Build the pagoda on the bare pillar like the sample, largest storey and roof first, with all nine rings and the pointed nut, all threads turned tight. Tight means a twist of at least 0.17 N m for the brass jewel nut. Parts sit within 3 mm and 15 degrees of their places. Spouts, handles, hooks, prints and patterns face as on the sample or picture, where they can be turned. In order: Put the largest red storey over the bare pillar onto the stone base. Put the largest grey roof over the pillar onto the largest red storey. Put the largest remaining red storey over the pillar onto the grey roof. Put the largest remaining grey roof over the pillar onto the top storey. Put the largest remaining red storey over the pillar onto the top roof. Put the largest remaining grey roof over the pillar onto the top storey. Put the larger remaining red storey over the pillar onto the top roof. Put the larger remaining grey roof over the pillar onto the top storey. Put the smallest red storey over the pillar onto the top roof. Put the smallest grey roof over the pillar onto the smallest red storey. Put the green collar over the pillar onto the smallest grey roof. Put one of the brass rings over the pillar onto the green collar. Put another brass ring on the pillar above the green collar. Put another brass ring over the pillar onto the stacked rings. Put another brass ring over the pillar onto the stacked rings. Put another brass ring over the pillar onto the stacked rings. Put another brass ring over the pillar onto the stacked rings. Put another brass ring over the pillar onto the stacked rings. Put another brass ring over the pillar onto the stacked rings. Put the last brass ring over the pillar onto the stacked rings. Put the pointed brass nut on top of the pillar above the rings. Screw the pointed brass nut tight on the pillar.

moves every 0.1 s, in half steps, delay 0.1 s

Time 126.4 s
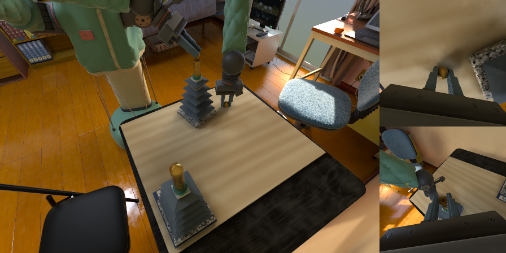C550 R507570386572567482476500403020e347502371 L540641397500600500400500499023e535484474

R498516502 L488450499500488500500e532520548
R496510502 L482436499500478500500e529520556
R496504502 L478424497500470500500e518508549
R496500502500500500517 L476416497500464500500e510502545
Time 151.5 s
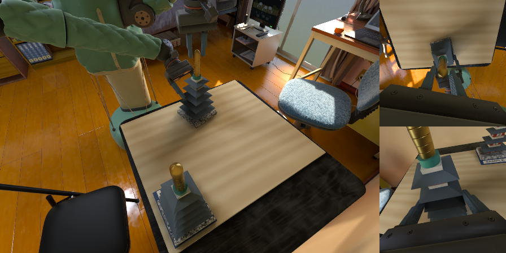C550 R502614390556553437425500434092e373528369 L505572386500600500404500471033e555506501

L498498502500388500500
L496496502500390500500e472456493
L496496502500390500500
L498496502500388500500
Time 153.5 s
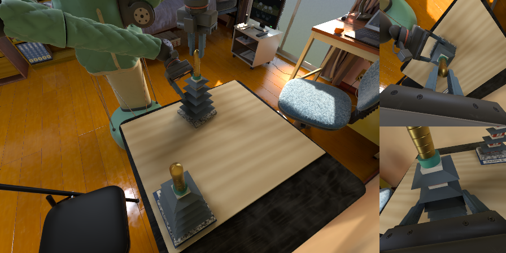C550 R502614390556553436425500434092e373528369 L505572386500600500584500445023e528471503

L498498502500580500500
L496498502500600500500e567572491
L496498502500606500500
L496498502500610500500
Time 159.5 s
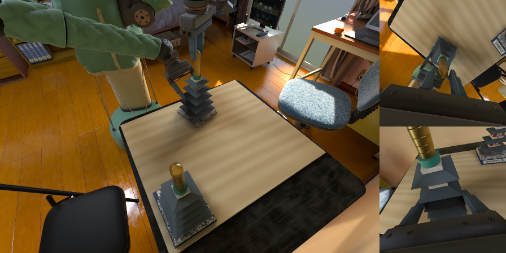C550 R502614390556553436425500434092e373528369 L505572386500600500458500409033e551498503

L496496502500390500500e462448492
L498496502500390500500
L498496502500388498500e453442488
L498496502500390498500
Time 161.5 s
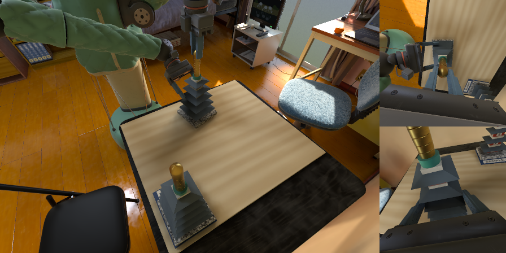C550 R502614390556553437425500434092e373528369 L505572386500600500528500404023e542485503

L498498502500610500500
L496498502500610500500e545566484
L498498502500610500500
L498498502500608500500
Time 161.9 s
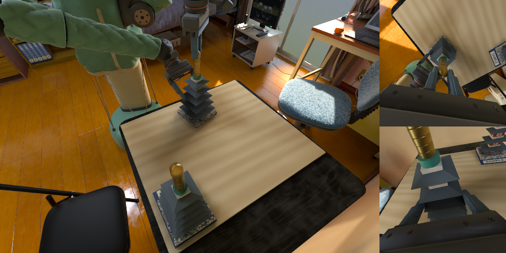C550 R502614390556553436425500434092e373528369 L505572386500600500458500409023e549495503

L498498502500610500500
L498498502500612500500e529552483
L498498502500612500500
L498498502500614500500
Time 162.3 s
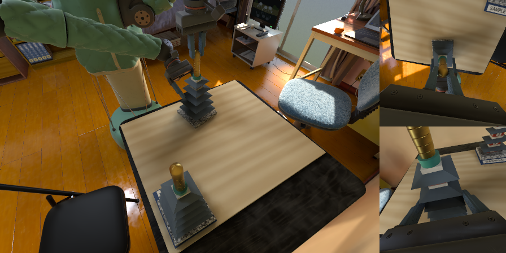C550 R502614390556553436425500434092e373528369 L505572386500600500406500465023e555505502

L496498502500614500500e519540485
L498498502500614500500
L498498502500616500500
L498498502500616500500e515534487
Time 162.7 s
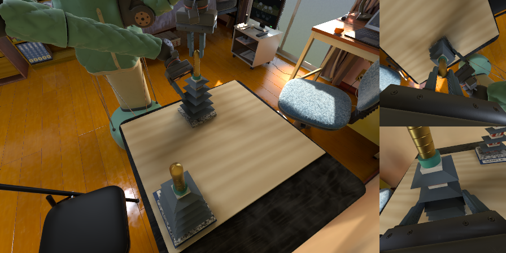C550 R502614390555553436424500435092e373528369 L505572386500600500410500543023e558513500

L498500502500616498500
L500500502500616498500
L500502502500616500500e511532489
L498502502500618500500
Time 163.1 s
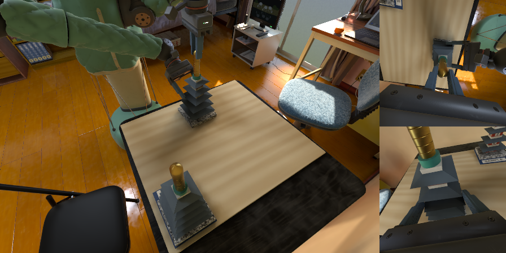C550 R502614390555553436424500435092e374528369 L505572386500600500468500595024e561518499

L498504502500616500500
L496504502500618500500e509526486
L496504502500618500500
L496504504500614498500
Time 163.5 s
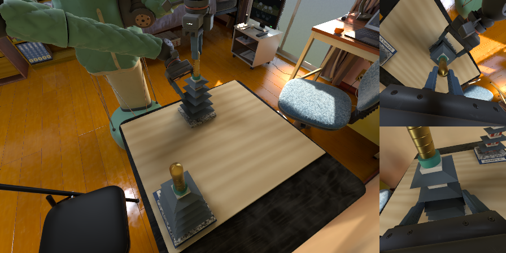C550 R502614390555553435423500436092e374528369 L506572386500600500546500589024e562523498

L496504504500614498500e509524490
L496504506500618500500
L498506506502616500500
R500498498 L498506506502612498500
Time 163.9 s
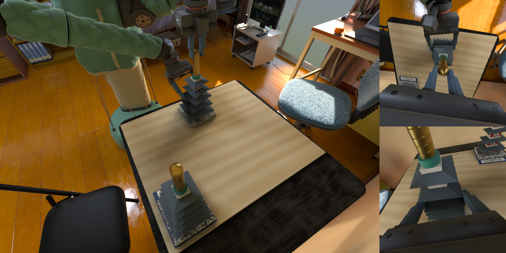C550 R502614390554553435424500436092e374528369 L505572386499600499596501529024e564526497

L496506506502600498500
L498504506502578498500e506518492
L500504504500548500500
hold
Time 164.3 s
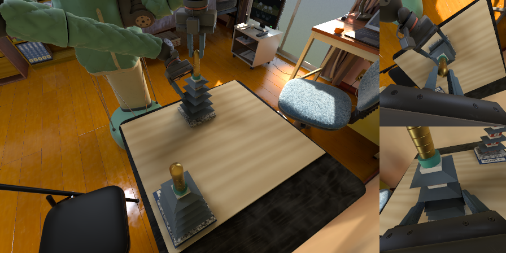C550 R502614390555553435424500436092e374528369 L505572386500600499595500470024e564528497

hold
L498504502502506498500
hold
hold
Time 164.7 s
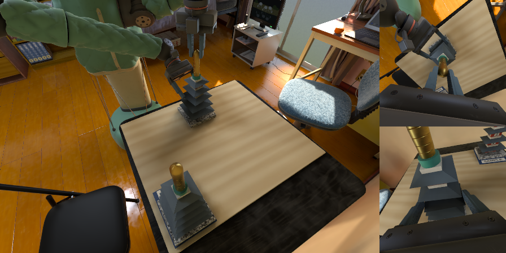C550 R502614390555553435424500435092e374528369 L505572386500600499594500467023e564529496

L500504504500506500521
L500500504
R500498500500496500500 L500496504502504498500
R498496502498504500500
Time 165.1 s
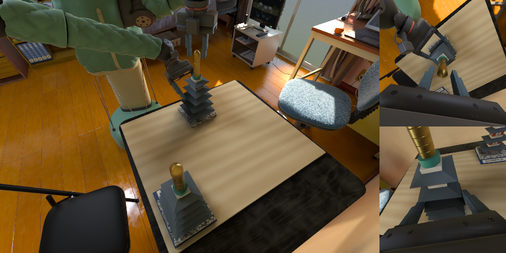C550 R502614390556553436424500435092e373528369 L506573386499600499594500465044e565529497

R500496502498512500500 L494492502
R500496504498520500500 L496484502
R502496504498524500518 L498472502
R500496504500518502500e533508516 L498454502
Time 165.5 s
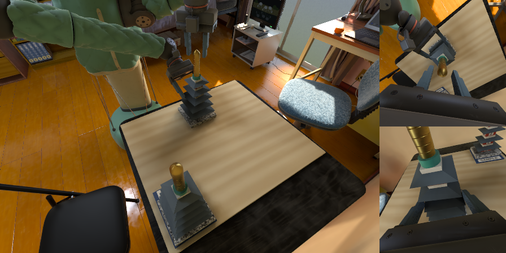C550 R502614390549553431418500442092e376529370 L506571386500600500594500465044e564528496

L500440502500500500540
L512440505500500500540
L524446507500500500540
R496496506 L534458510500500500540
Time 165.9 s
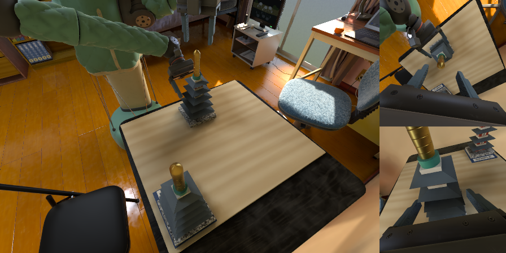C550 R502614390545553428415500447110e380529372 L508560387500600500594500465078e563525497

R493496512 L536466510500500500524
R491494516 L534470508e512534499
R483490527 L530472508e519560485
R472486543 L528478505e519566479
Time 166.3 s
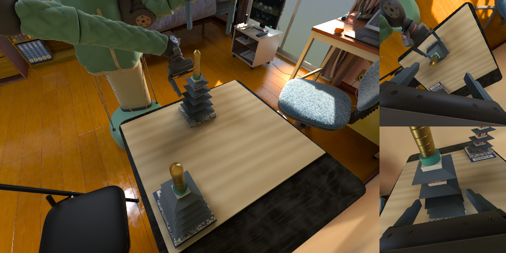C550 R501613393545553428415500447110e380529372 L515553388500600500593500464110e564528499

R461484558 L522482505e513552483
R456482568 L512488507e509536488
R459482566 L504490506e504522492
R467484550
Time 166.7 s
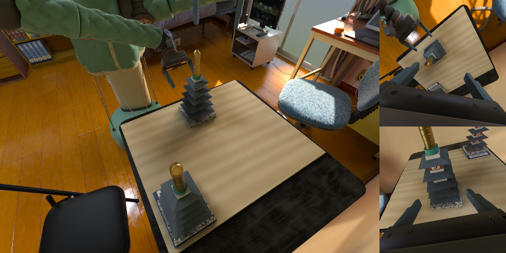C550 R493610405545553428415500447110e380526373 L520550389500600500594500465110e567538497

R478492531
R487494517 L498498500
R493496510
hold
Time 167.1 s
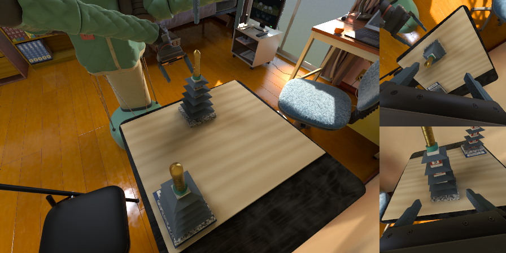C550 R489609411545553428415500447110e381524374 L520550389500600500594500465110e567539496

hold
hold
hold
hold
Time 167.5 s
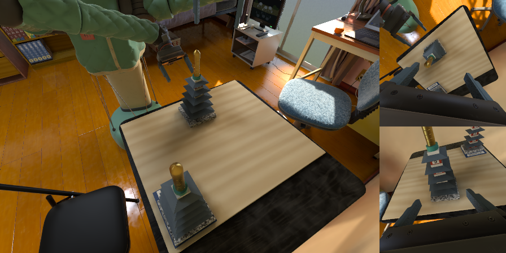C550 R489609411545553428415500447110e381524375 L520550389500600500594500465110e567539496

hold
hold
hold
hold
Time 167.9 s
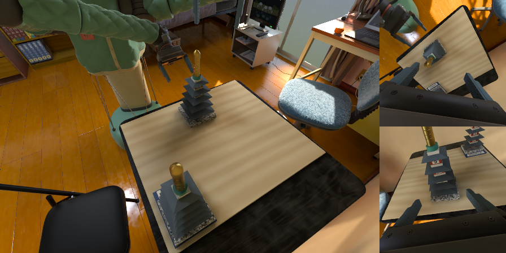C550 R489609411545553428415500447110e381524375 L520550389500600500594500465110e567539496

done
